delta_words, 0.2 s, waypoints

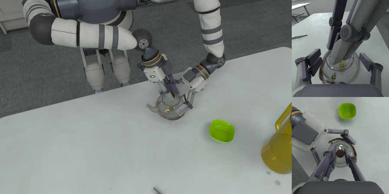R 95 639 508, 46 86 -20, -39 0 -92, 24. L 90 688 505, -73 49 -48, -51 9 86, 105. Camera 744, 0 79 61, 100 0 0

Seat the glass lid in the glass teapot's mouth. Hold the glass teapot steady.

R down 1 tipaway 0 open 20 L right 0 tipaway 0 close 2
